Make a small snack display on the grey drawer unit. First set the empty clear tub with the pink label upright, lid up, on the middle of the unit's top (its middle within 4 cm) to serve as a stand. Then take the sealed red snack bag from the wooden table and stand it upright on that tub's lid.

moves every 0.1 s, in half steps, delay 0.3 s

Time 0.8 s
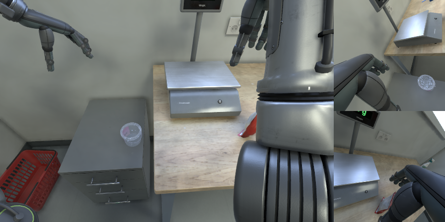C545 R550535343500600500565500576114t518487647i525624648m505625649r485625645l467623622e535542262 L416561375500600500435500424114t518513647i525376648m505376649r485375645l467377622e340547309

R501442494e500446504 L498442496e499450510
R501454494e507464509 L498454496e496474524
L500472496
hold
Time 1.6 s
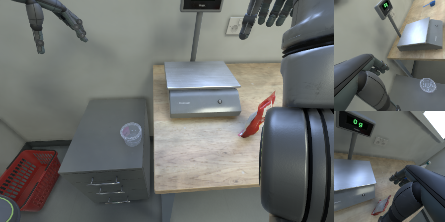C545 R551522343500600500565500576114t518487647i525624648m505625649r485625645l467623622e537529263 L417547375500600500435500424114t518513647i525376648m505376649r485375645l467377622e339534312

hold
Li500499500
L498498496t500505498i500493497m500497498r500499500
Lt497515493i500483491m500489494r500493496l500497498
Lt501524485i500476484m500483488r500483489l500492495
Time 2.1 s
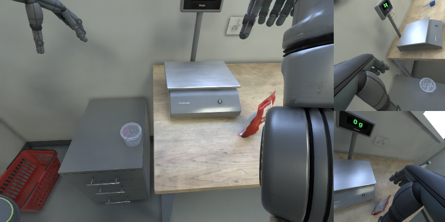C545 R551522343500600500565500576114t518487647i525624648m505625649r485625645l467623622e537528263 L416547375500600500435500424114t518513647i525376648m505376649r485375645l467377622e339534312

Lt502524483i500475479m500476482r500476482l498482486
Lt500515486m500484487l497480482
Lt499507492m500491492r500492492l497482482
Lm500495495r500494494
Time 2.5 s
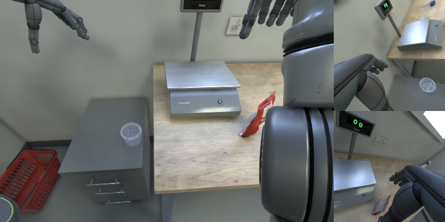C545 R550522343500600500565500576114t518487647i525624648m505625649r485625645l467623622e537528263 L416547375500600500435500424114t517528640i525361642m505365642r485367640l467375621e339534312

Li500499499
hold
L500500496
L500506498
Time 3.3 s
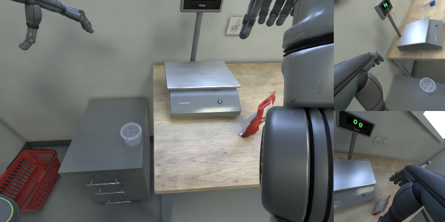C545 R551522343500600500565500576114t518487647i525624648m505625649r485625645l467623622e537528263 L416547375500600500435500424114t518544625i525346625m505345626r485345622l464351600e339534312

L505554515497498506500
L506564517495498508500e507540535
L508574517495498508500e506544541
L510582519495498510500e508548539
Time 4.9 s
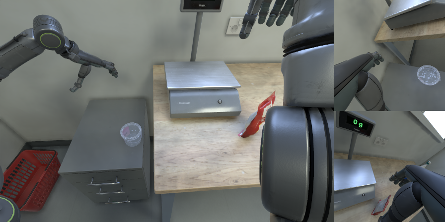C545 R551522343500600500565500576114t518487647i525624648m505625649r485625645l467623622e537528263 L426599386485599492441485421114t518544625i525346625m505345626r485345622l464351600e345571337

L548592487504494498500
L548586483504492496500
L548580481507492495500
L549572477507492495500
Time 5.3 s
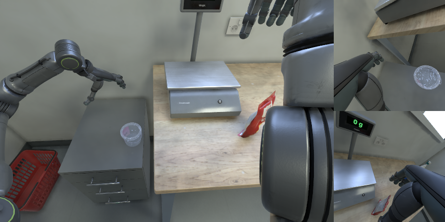C545 R550522343500600500565500576114t518487647i525624648m505625649r485625645l467623622e537528263 L432615385484599493444485419114t518544625i525346625m505345626r485345622l464351600e351589342

L549566475507492493500
L547560473505492492500
L545554474505492490500
L541548474505492490500
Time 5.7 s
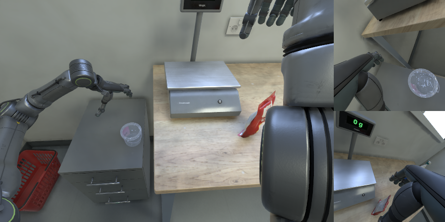C545 R550522343500600500565500576114t518487647i525624648m505625649r485625645l467623622e537528263 L440628383487599496447489416114t518544625i525346625m505345626r485345622l464351600e357606345

L539542474505492490500
L535536473503492492500
L531532475503492492500
L528526477501492492500
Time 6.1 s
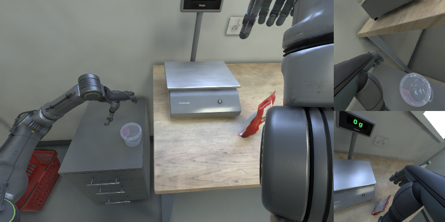C545 R551522343500600500565500576114t518487647i525624648m505625649r485625645l467623622e537528263 L447637380492600498450494413114t518544625i525346625m505345626r485345622l464351600e364621344

L524522480501494492500
L520516482501494494500
L516512485503496494500
L511506487502496496500
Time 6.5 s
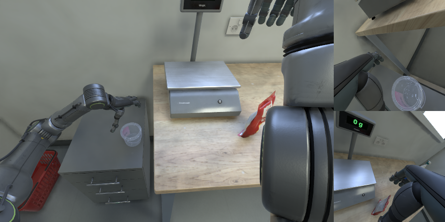C545 R551522343500600500565500576114t518487647i525624648m505625649r485625645l467623622e537528263 L453642376497600499454498411114t518544625i525346625m505345626r485345622l464351600e370631343

L507504491
L505500494
hold
hold
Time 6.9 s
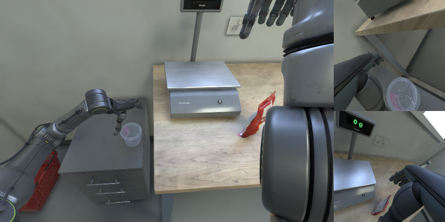C545 R551522343500600500565500576114t518487647i525624648m505625649r485625645l467623622e537528263 L455644374500600500457500410114t518544625i525346625m505345626r485345622l464351600e373637341

hold
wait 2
L500496496
L500494496
hold
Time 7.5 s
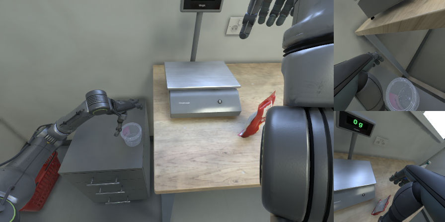C545 R550522343500600500565500576114t518487647i525624648m505625649r485625645l467623622e537528263 L456645374500600500457500410114t518544625i525346625m505345626r485345622l464351600e374638341

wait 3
L498502498t500496503i500504504m500504504r500503503l501504505
L498510498t500493506i500507507m500507507r500507507l502507508
L498524498t500490509i500510509m500510509r500510509l502509510
L498536498t500489509i500510509m500510509r500511509l502509509
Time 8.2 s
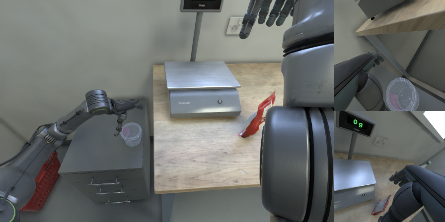C545 R550522343500600500565500576114t518487647i525624648m505625649r485625645l467623622e537528263 L456644374500600500457500410114t518544625i525346625m505345626r485345622l464351600e374638341

L496550498t500489508i500511509m500511509r500511509l501509508
L494558497t500491505i500506504m500505504r500505504l500505504
L496562498t500494503i500506504m500505504r500504503l500503502
L496560498t500497502m500504503r500503502
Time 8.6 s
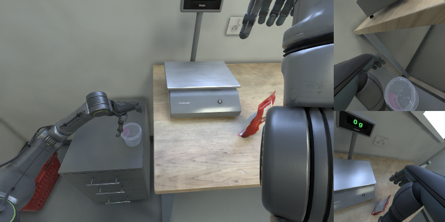C545 R550522343500600500565500576114t518487647i525624648m505625649r485625645l467623622e537528263 L456647374500600500457500410114t517533635i525356635m505356636r485356632l466361611e373640340

L498554498t500503499i500501500m500501500
L498544498i500503502m500503501r500507505l500505504
L500532498t500504496i500503502m500504502r500502502l500503502
L500520498t500499500i500504503m500505503r500504503l500505504
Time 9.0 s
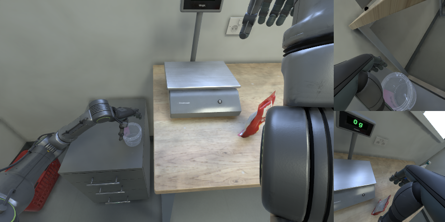C545 R550522343500600500565500576114t518487647i525624648m505625649r485625645l467623622e537528263 L455657374500600500457500410114t518523641i525364641m505364643r485363637l467367615e372648334

L500510498t500495503i500505503m500504503r500506503l500505504
Li500505503m500504503
Lt500496502i500505503m500505503r500506502l500505503
Lt500495503i500505503m500505503r500505501l500504503
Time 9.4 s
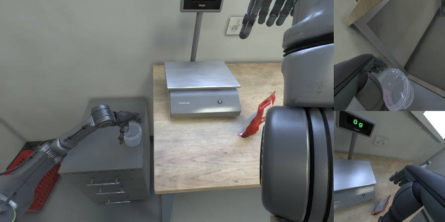C545 R550522343500600500565500576114t518487647i525624648m505625649r485625645l467623622e537528263 L455663374500600500457500410114t518527638i525368644m505368645r485367641l467371618e372653330

Lt500495503i500505503m500505502r500504501
Lt500495503i500505502m500505501r500505500l500502501
Lt500494503i500505501m500505500r500505500l500503501
Lt500494503i500505501m500504500r500505500l500504502
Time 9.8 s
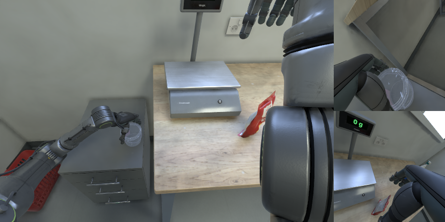C545 R551522343500600500565500576114t518487647i525624648m505625649r485625645l467623622e537528263 L455664374500600500457500410114t517521642i525373647m505374648r485376644l467378623e372653329

Lt501494502i500504500m500504500r500506500l500505502
Lt500495502i500504500m500505500r500505500l499505502
Lt501500500i500499500r500505500l499505502
Lt500496501i500501500m499500500r500501500l499495498
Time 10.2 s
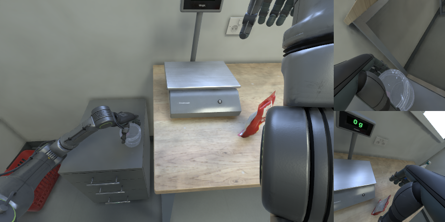C545 R550522343500600500565500576114t518487647i525624648m505625649r485625645l467623622e537528263 L455664374500600500457500410114t517514647i525381650m505380649r485382645l468385627e372653329

Lt500490503i500504501m500501500
Lt499485504i500507501m500502500r500499500
Lt499485503m501504500r500501500
Li500507501r500503501
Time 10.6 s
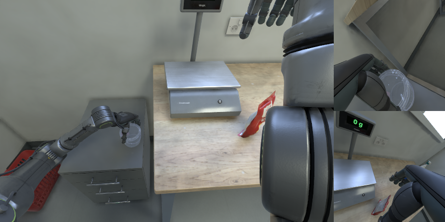C545 R550522343500600500565500576114t518487647i525624648m505625649r485625645l467623622e537528263 L455664374500600500457500410113t518513647i525382649m505383649r485387644l467392629e372653329

Lr500504501
Lt500488503m500505501
Lr500502500
L500494498
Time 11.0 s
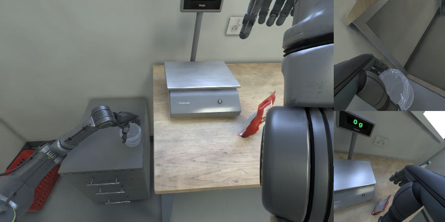C545 R550522343500600500565500576114t518487647i525624648m505625649r485625645l467623622e537528263 L455664374500600500457500410110t518509648i525382649m505381649r485386644l467388628e373653329

L500488498
L498478502
L492466503
L477460512
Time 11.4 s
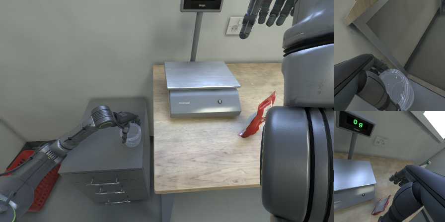C545 R550522343500600500565500576114t518487647i525624648m505625649r485625645l467623622e537528263 L455664374500600500457500410110t518511648i525383649m505382650r485387645l467388628e373653329

L457458524
L436466538
L413476550
L395486560
